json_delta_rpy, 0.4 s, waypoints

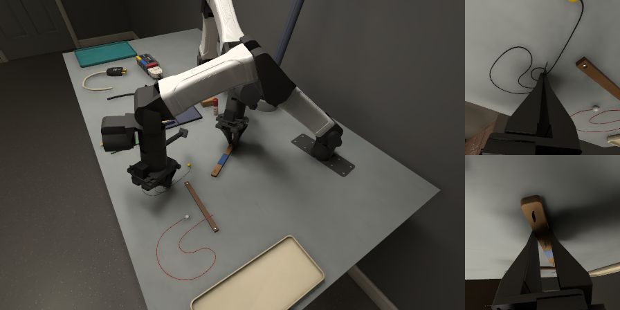R 249 90 864, 39 20 -90, -45 89 0, 17. L 494 103 863, 21 8 -98, -34 94 0, 1. Camera 624 506 1381, -46 -52 -72, -76 65 2

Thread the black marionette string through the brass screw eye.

{"right": {"position": {"x": -0.3, "y": 0.0, "z": 0.0}, "rotation": {"roll": 0.0, "pitch": 0.1, "yaw": 0.1}, "grip": 0.17}, "left": {"grip": 0.01}}
